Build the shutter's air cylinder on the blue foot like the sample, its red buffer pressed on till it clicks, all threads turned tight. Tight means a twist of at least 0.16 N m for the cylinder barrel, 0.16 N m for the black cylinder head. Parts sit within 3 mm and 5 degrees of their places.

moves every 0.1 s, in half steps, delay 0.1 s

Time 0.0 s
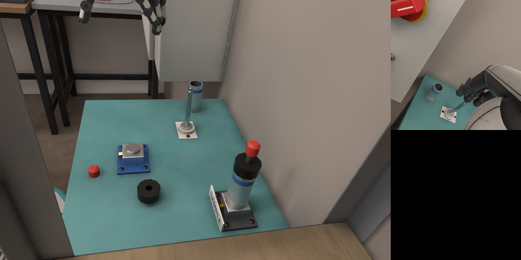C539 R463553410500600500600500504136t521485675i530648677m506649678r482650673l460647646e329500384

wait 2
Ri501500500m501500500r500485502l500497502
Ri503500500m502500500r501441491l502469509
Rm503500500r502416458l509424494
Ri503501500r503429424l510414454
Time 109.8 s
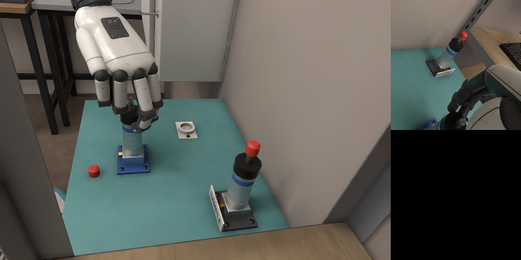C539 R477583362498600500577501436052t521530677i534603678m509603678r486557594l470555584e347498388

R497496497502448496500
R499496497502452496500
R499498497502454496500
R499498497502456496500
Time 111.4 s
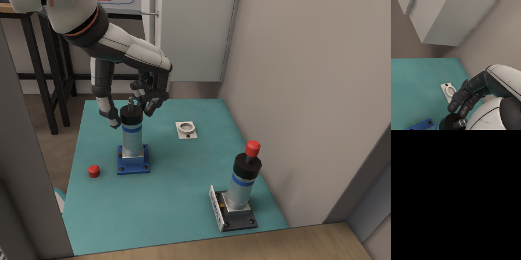C539 R477583362502600499558500581052t521530677i534603678m509603678r486557594l470555584e369502377

R498498499503488503500
hold
R497500501
hold
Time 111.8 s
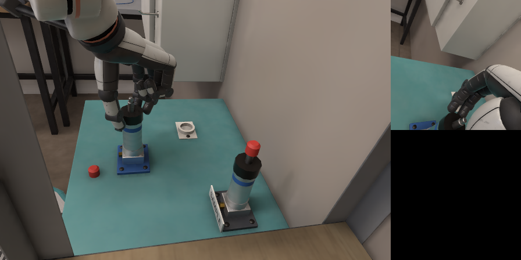C539 R477583362500600500542500591052t521530677i534603678m509603678r486557594l470555584e375504374

hold
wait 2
Rt500505500i500494500m500496500
Rm500495500
Rt500505500i500494500m500495500
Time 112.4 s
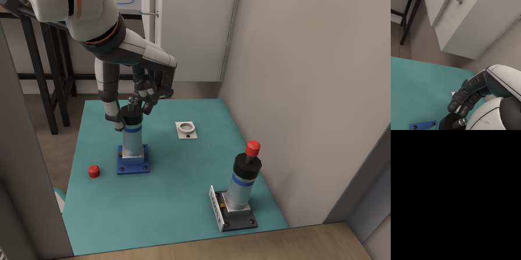C539 R477583362500600500543500590050t521530677i534602678m509602678r486557594l470555584e375504374

Rt500504500i500494500m500495500
R499498502t500499500i500494500m500495500
R499498502500504500500i499499500m500495500
R498500499500526500500t501506499i499496499m500498500
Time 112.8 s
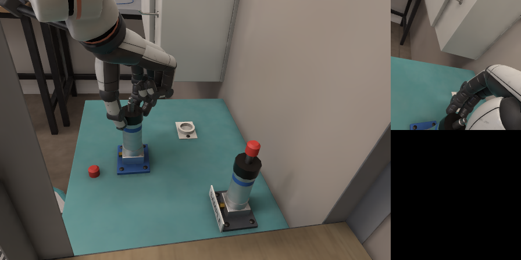C539 R477583362500600500543500590040t521534677i534595679m509596678r486557594l470555584e375504374

R496500498500550500500t502520496i498491498m499495498r500501497l500501497
R496498500500566500500t503530492i498486496m499490495r500500496l501500496
R497498501499572497500t503532491i498484495m499487494r500500496l501501496
R497496501499574497500i498483495m500486495r500500496l501501496
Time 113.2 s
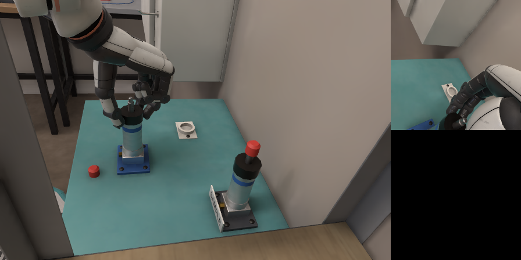C539 R477583362499600501574501567037t521536676i534594678m509595677r486557590l470556581e363500380

R497496501499564497500r500500496l501501496
R497496501499556497500r500501496
R497498501498554499500t505531491r500501496l500501497
R497498501498552499500r499501496l500501497
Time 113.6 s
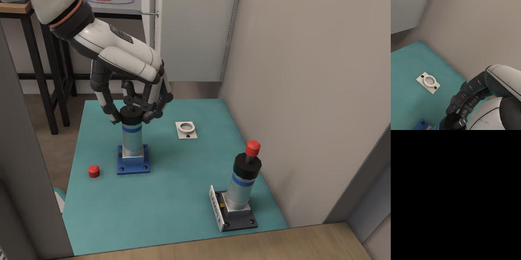C539 R477583362499600501595500530037t520536676i534594678m509595678r486557586l470557577e354499385

R497498503496550498500
R497498503498548499500r499501497l500501497
R497498501498546499500
R497498501498544499500
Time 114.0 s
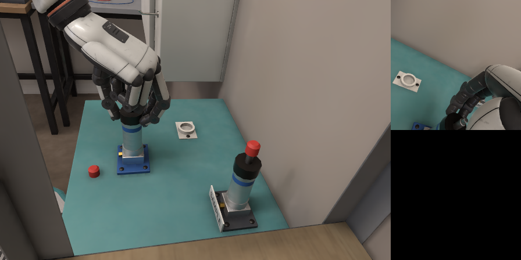C539 R477583362500600501600500492036t518537676i534593678m509596678r486558582l470558574e346498388

R497498501497546501500t508530491r500502499l500501499
R497498501499548502500
R497498501499550502500t511530492m499484494r500502499
R497498501499552502500
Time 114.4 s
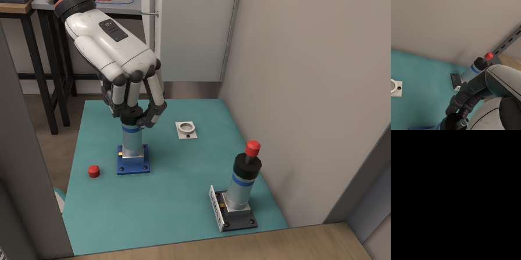C539 R478583362500600501591500459036t516537676i535593678m510596678r486560580l469559572e345498388

R496498498499552502500
R496498498499566502500t515528492m498483494
R497498497498584504500
R495498496498594504500t520528492m498481493
